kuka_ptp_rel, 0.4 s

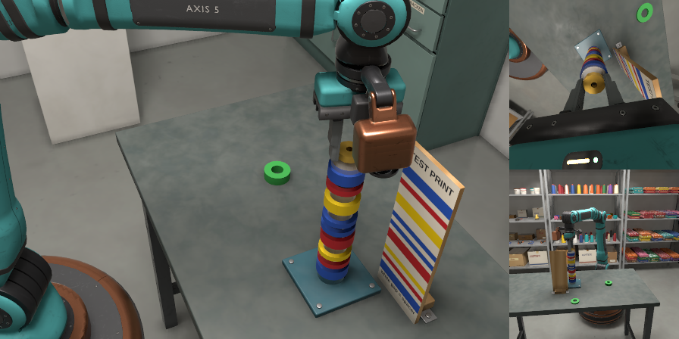R joints 37 4 85 0 90 77, 565 -387 296, 0 0 -100, 91 -42 0, 35. Camera 119 -851 812, 39 64 -66, 85 -52 1

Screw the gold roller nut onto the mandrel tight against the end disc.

PTP_REL {A1 -0.05, A2 -0.01, A3 0.03, A4 -0.17, A5 0.00, A6 45.04}
GRIP(24.7)
